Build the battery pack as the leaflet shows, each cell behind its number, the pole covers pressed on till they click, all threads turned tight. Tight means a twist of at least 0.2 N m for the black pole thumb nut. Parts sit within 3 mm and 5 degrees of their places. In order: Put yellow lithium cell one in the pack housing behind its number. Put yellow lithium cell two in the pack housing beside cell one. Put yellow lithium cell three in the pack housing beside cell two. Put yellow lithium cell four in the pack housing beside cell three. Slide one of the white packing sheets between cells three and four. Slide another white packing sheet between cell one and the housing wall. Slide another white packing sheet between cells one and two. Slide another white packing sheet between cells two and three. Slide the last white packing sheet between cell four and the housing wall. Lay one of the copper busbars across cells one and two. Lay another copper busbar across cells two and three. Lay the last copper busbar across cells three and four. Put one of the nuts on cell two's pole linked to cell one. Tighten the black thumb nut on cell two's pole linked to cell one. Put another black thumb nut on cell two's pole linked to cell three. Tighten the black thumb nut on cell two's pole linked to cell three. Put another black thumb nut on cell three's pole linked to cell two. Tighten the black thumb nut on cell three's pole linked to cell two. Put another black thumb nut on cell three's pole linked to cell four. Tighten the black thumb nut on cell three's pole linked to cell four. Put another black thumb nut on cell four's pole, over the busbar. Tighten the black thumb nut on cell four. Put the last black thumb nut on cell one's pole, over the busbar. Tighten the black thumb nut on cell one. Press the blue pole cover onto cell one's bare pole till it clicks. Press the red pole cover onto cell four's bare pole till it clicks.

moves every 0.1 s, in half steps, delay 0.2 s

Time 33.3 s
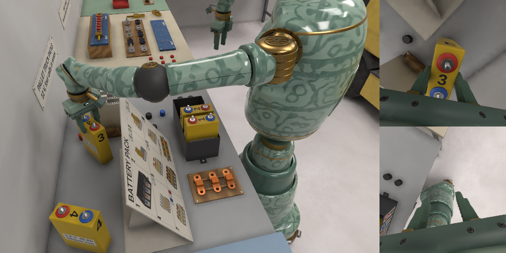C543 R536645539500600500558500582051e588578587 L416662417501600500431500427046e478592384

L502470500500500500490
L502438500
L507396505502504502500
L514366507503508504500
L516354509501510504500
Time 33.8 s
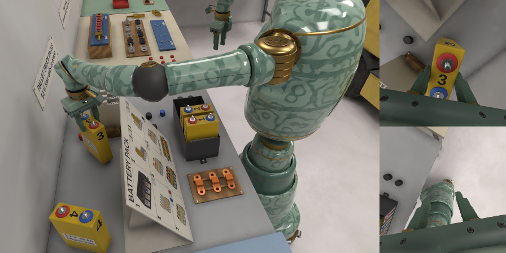C543 R535645539500600500558500582051e588578587 L416658416502600499431501427046e478589383

L518356509501512504500e510436488
L518360509503512504500e509436494
L520360508503512504500e511434502
L520356508503514504500e514430509
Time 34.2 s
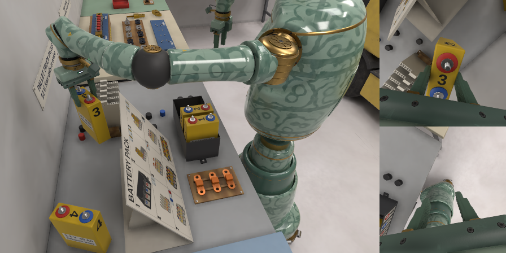C543 R535645539500600500558500581051e588578587 L419631418502600499426500433046e479577380

L524360509503516504500
L538376517501526506500
L556396525501538506500
L584426534503558504500
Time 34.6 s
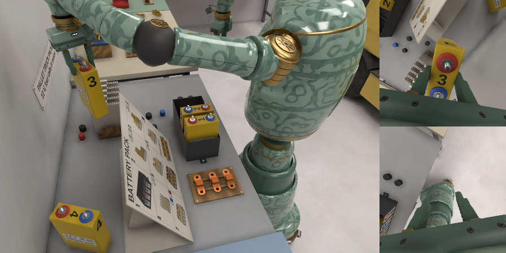C543 R535645539500600500558500582051e588578587 L423603419503600499420502440046e482564382

L606456542503572504500
L619478545502580502500
L622492547500584500500
L622508547500582502500
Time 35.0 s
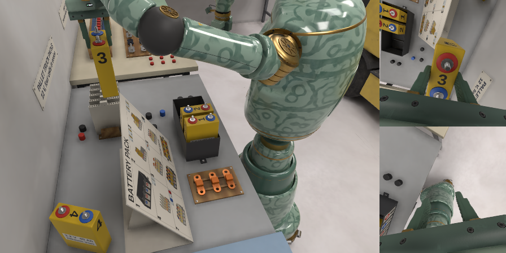C543 R535645539500600500558500582051e588578587 L439589426500600499403500477046e486557376

L620522547502580502500
L615536544500578500500
L610548541498574498500
L608554541498572498500
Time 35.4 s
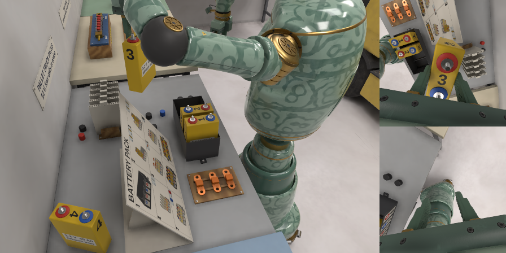C543 R535645539500600500558500581051e588578587 L465593436499600500407499537046e487561371

L606554542500572500500
L604556538500570500500
L595562534498566498500
L573576526496550499500e472560551
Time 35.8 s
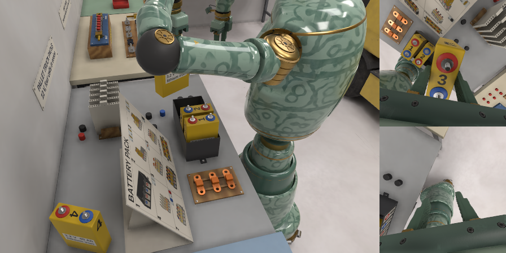C543 R535645539500600500558500582051e588578587 L488606445499600501440499580046e483568375

L546584517498532498500e479574539
L524574509498516498500e488564521
L513554503498508498500e496540509
L506524501e498516502
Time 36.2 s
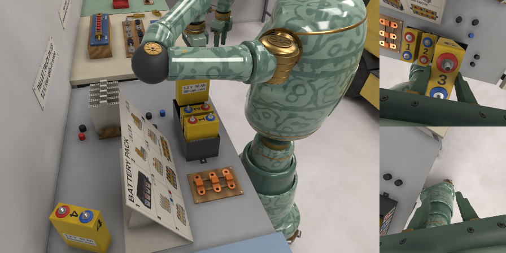C543 R536645539500600500558500582051e588578587 L504624451499600501474499597046e478581384

Le498504500
Le498496500
hold
L502494500
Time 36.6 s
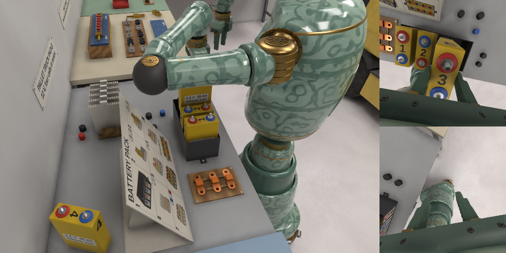C543 R535645539500600500558500582051e588578587 L505633451500600500477501597046e477588386

L502510498500502502500
L501532496
L501554496
L502570498
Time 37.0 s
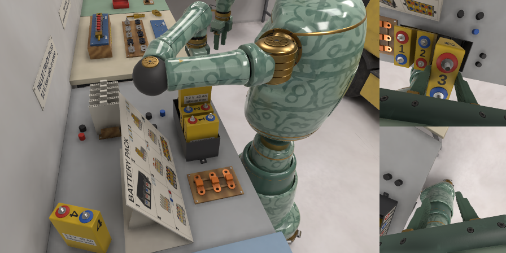C543 R536645539500600500558500582051e588578587 L505634451499600500478500598046e477589385

L504580497
L504576497
L504556497
L506536499
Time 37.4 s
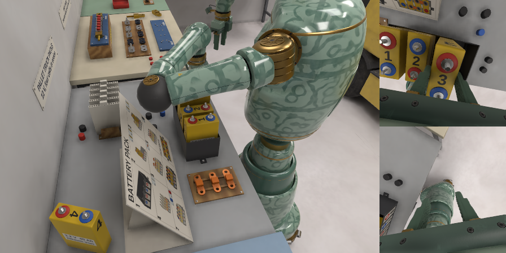C543 R535645539500600500558500582051e588578587 L505651451498600501478499598046e479602384

L506514499500502498500
L506500501
hold
hold
